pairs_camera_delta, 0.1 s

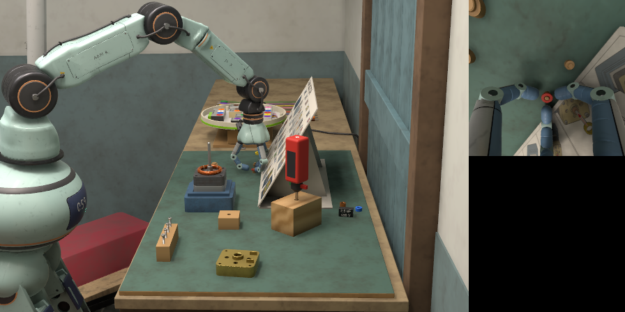R 59 43 2147, 3 96 29, 100 -1 -6, 28, tips 0 -22 132, 19 11 132, -19 11 132. Base. Camera 693, -2 -96 -29

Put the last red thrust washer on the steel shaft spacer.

position x=+0 y=+0 z=+0 rotation rx=+0.1 ry=-0.1 rz=+0.0 grip=-10 thumb thumb_x=+0 thumb_y=+6 thumb_z=+0 index index_x=-4 index_y=-2 index_z=+0 middle middle_x=+4 middle_y=-2 middle_z=+0 | base forward=+0 left=+0 turn_left=+0.0
